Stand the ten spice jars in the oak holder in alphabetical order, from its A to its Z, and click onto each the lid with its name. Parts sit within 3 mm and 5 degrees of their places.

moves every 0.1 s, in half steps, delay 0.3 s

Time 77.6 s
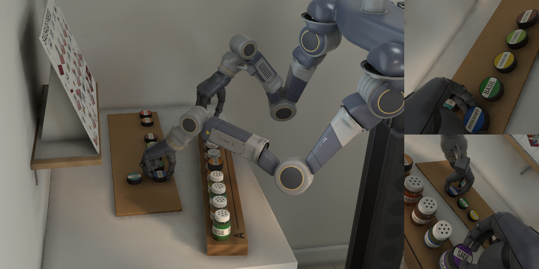C528 R511695647500600500412500453018t515530624i524563626m506563626r490540566l478539560e573703688 L473722601500600500593500463034t517479624i523429625m505430625r490457556l478458551e562691554

Rt500506499i499496499m500497499r500500499l500500499
R503500499t501509498i499496499m499496499r500500497l500500498
R503502499t501511497i499495498r500500497l501500497
R503504499t499494502i501504501m500505502r500500502l500500501
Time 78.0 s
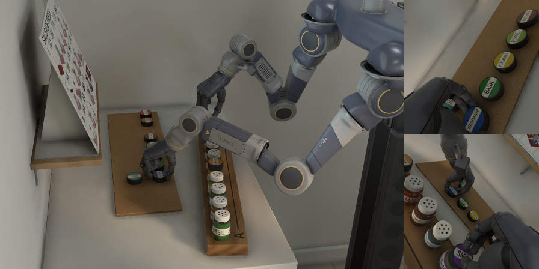C528 R511695647500600500412500453008t516535623i524559624m506559624r490540565l479539559e573703688 L473722601500600500593500463034t517479624i523429625m505430625r490457556l478458551e562691554

R503504499i501506502r500500502l500500502 Lt501460484
R503504499r500500502
R502506501r500500501l500500501
R500508500
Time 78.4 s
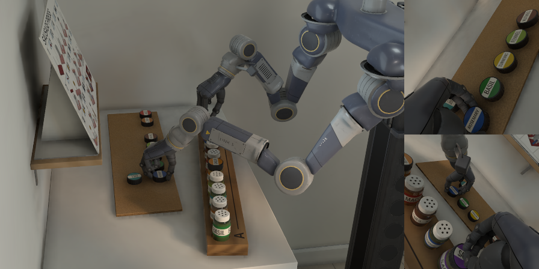C528 R511696647500600500412500453004t516539623i523558624m506558624r490540564l479539558e574703688 L473722601500600500593500463034t517479624i523429625m505430625r490457556l478458551e562691554

R501510498
R503512499
R503520499
R503526499i500501500
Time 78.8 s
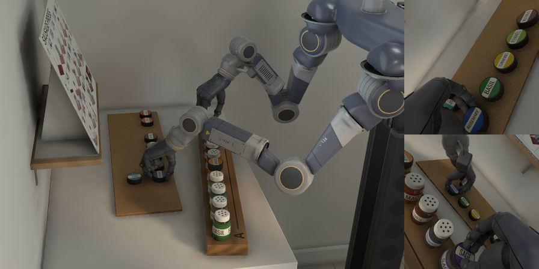C528 R511697647500600500412500453014t515532624i524561625m506561625r490540566l479539559e576704687 L473722601500600500593500463034t514479624i523429625m505430625r490457556l478458551e562691554

R503532499
hold
hold
Rt501504499i500498499m500497499r500500499
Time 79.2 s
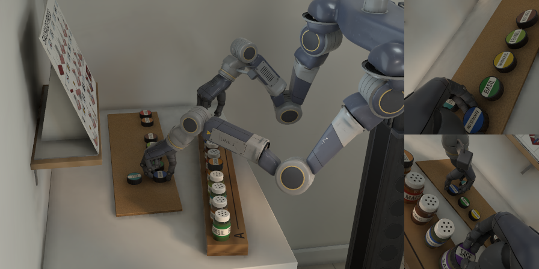C528 R511698647498600500412498453014t514533624i523561625m506562625r490540566l478539559e578705685 L474722601500600500593500463034t514479624i523429625m505430625r490457556l478458551e562691554

R500532500t501509498i499496499m500495498r500500497l501500498
R500528500t502511497i499495499m500495498r500500498 L498496499
R500514500t501503499i500501500m500503500 L498484499
R498494499t501488501i501512501m500516502r500500501l500500501 L499470502
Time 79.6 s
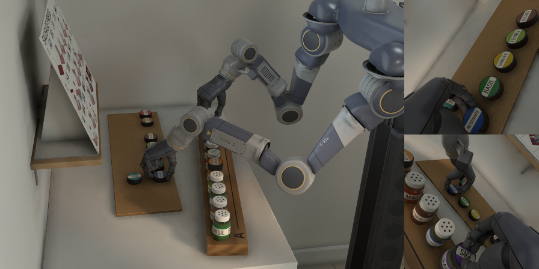C528 R511698647498600500412499453013t514533623i524562625m506561625r490540565l479539559e577705686 L473722601500600500593500463034t514479624i523429625m505430625r490457556l478458551e562691554

R502476501t500473502i501519501m500523502r500500502 L506462507e490490493
R503460503t500476502i500519501m500519501 L519458512
R495464513l500500501 L526458515
R476476527i500505500m500504500r500500501 L530460521
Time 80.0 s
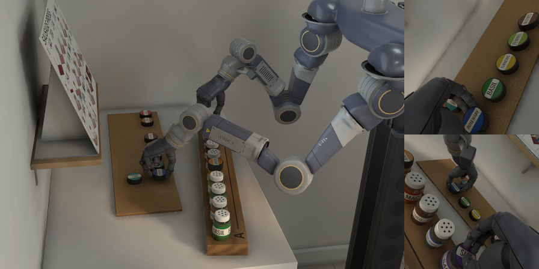C528 R510697647500600500412500453023t515530623i524568625m506568625r490540564l479539558e574703688 L473718601500600500593499463034t514479624i523429625m505430625r490457556l478458551e561690554

R459492541500502500500 L534464528
R448504552500504500500e492484525 L537464531
R439512561502504501500e496484524 L540466533500502500500
R434518568502506501500e495486522 L544466534
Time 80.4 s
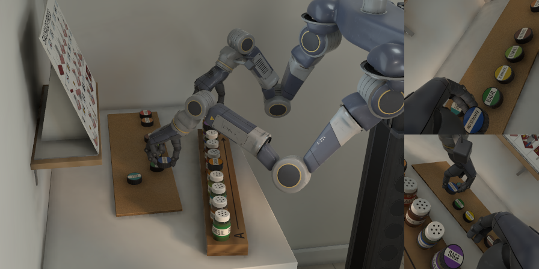C528 R507691651500600500412500453056t515511625i524583626m506582625r490540566l479539559e567699693 L478709605500600500593500463034t514479624i523429625m505430625r490457556l478458551e560689554

R433524571502506501500 L546468535
R430528572503508503500 L547468537501502498500
R428532572503510503500 L545468537
R428534572503510503500 L545470537500502500500
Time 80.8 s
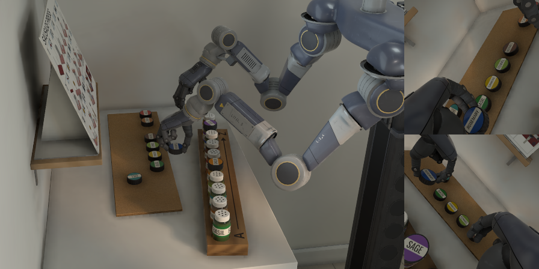C528 R493694665500600501410501456057t515511625i524583626m506583625r490540566l479539559e566696698 L487701613500600500592500462034t514479624i523429625m505430625r490457556l478458551e561690557

R428536572504508502500 L546474535
R429536570504508502500 L544476534
R432534567503508503500 L539480530
R437534562503506503500 L537482526
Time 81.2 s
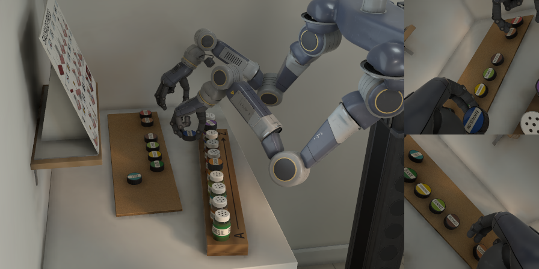C528 R477702682500600502407500462057t515511625i524583626m506583625r490540566l479539559e563692701 L497695621500600500592500461034t514479624i523429625m505430625r490457556l478458551e560689561

R444530554503504503500e472472514 L531484524500502500500
R453526545503504503500 L526486520
R464518533 L521490513
R478512521 L515494506
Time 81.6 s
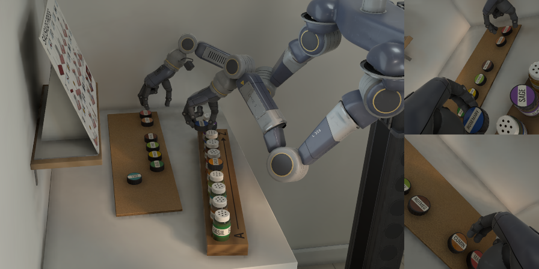C528 R462710697499600504406501467057t515511625i524583626m506583625r490540566l479539559e556687703 L505691628500600500592500461034t514479624i523429625m505430625r490457556l478458551e559688565

R492504509 L508496501
R498500499
L503498499
hold
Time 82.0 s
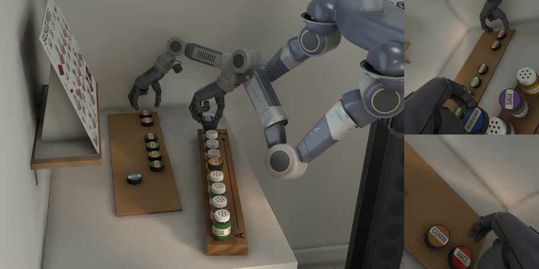C528 R455714704499600505405500468057t515511625i524583626m506583625r490540566l479539559e553684704 L508689631500600500592500460034t514479624i523429625m505430625r490457556l478458551e559688566

L504502500
R503498499 L514514504
L520528509
L517534505
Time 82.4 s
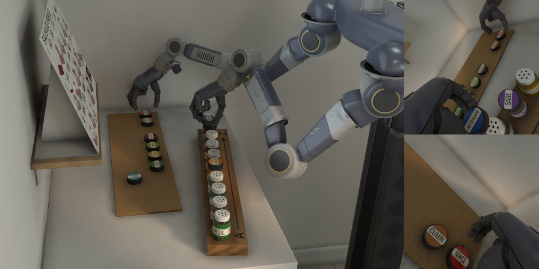C528 R454714704498600505405500468057t515511625i524583626m506583625r490540566l479539559e553684704 L509689631500600500592500460034t514479624i523429625m505430625r490457556l478458551e559688566

L508534501
L503534497
L502534496t505460485m501520492
L501532498
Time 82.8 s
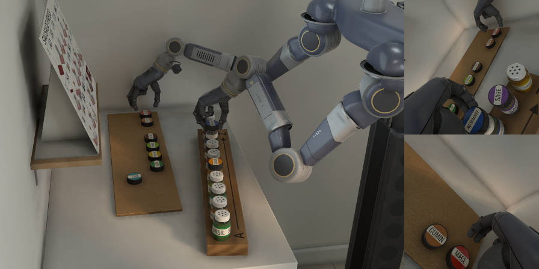C528 R454714704498600505405500468057t515511625i524583626m506583625r490540566l479539559e553684704 L511696632500600500592500460034t514479624i523429625m505430625r490457556l478458551e563692565

L503530499
L505526498
L503530499e508506491
L503530499
